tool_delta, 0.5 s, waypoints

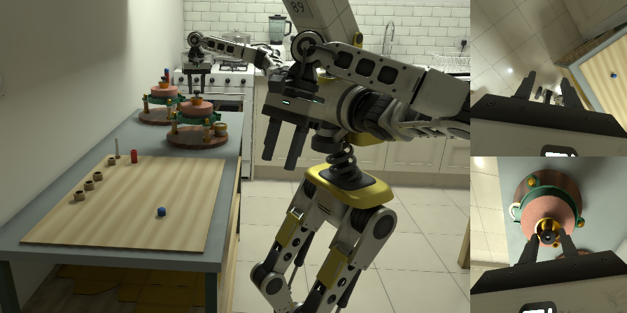R -155 358 1640, -1 100 0, -95 -1 -31, 40. L 89 281 699, -24 95 -19, -63 0 77, 50. Base. Camera 575, 1 37 93, 100 -2 0

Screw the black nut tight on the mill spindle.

R500500500500501426465 L500500500 B500500500
